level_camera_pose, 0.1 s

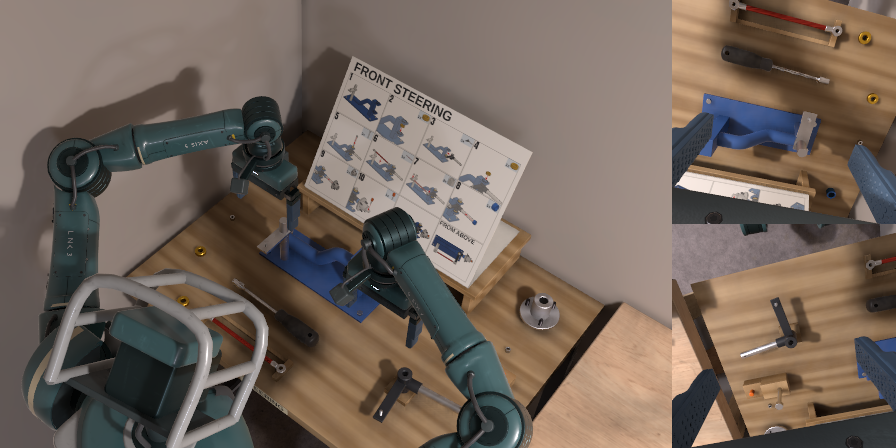R 100 1198 837, 0 100 0, -78 0 63, 110. L -94 1233 1101, 0 100 0, -78 0 63, 110. Base. Camera 1533, 2 76 65, 100 -2 0
R525800459500600500422500563110 L477808525500600500422500563110 B500500500

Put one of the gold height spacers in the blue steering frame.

R526800459500600500422500563110 L477809525500600500422500563110 B520480504
